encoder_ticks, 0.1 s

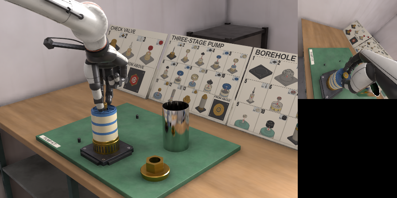R joints -5 -1 119 23 41 -68, 563 130 190, 0 -1 -100, 79 62 -1, 30, tips 21 41 177, 34 92 178, 9 92 178, -14 57 94, -30 55 85. Torso joints 484. Base. Camera -61 -712 594, 65 67 -36, 71 -71 -4
1995,2033,3402,2313,2513,1278,30,21,41,177,34,92,178,9,92,178,-14,57,94,-30,55,85,484,0,0,2048

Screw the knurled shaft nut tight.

2028,2079,3353,2352,2638,1049,30,21,41,177,34,92,178,9,92,178,-14,58,93,-30,55,85,484,0,0,2048
